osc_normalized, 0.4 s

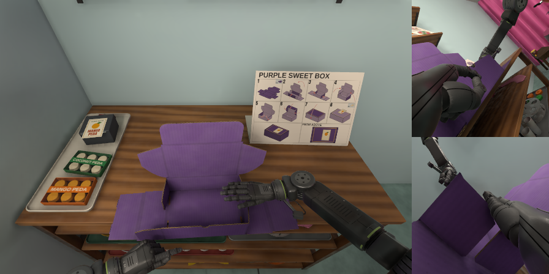R 406 -116 864, -6 60 -80, -1 80 60, 24, tips 45 88 62, 22 121 82, 3 129 85, -15 122 82, -33 102 73. L 265 110 852, 30 -60 -74, -33 66 -67, 0, tips 28 -66 79, 24 -93 102, 5 -34 54, -8 -31 50, -18 -32 46. Base. Camera 128 0 1473, 70 -1 -72, -1 -100 0

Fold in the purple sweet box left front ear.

[0.002, 0.002, 0.000, 0.000, 0.000, 0.000, 0.20, 0.006, -0.006, -0.002, 0.000, 0.000, 0.000, 0.000, 0.000, 0.000, 0.000, 0.000, 0.000, 0.000, 0.000, 0.000, 0.027, 0.480, -0.061, -0.003, -0.003, -0.068, 1.00, 0.000, 0.000, 0.000, 0.000, 0.000, 0.000, 0.000, 0.000, 0.000, 0.000, 0.000, 0.000, 0.000, 0.000, 0.000, 0.000, 0.000, 0.000]
